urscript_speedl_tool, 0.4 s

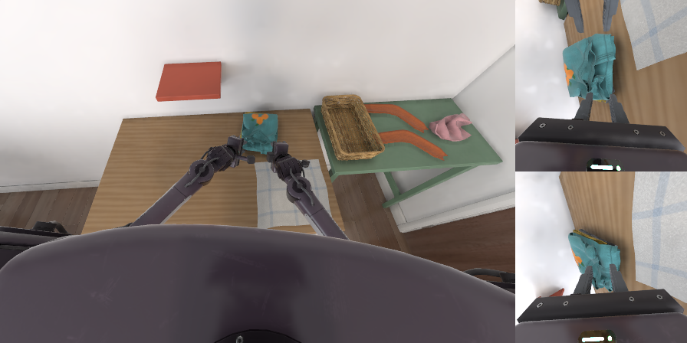R 65 632 441, -17 59 79, -6 80 -60, 31. L -62 636 455, 29 65 70, -23 76 -61, 30. Base. Camera 728, 0 88 47, 100 0 0

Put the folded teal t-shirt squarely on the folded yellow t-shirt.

speedl(in_tool([-0.018, -0.016, -0.063, -0.19, 0.03, 0.03]), a=5) # right
rq_move(184) # right
speedl(in_tool([0.014, -0.017, -0.071, -0.18, 0.06, -0.04]), a=5) # left
rq_move(178) # left
set_base([0.000, 0.000, 0.000])
